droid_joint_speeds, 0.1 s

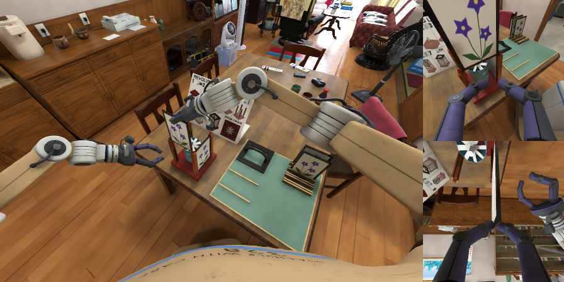R joints 65 10 -60 80 -53 -30 -11, 535 47 1108, 48 60 -65, -76 64 3, 0, tips 0 -5 145, 0 8 146. L joints 45 34 -52 67 -54 15 117, 478 135 972, 22 -82 -53, -97 -25 0, 16, tips 0 17 146, 0 -16 146. Torso joints 643. Base. Head -9 51. Camera 92 -11 1506, 62 -10 -78, -16 -99 0

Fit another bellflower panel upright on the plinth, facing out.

[-0.04, 0.01, -0.02, 0.00, 0.06, 0.00, -0.04, 1.00, 0.000, 0.000, 0.000, 0.000, 0.000, 0.000, 0.00, 0.00, 0.00, 0.00, 0.00, 0.00, 0.00, 0.87, 0.000, 0.000, 0.000, 0.000, 0.000, 0.000, 0.000, 0.000, 0.000, 0.00, 0.00, 0.00]
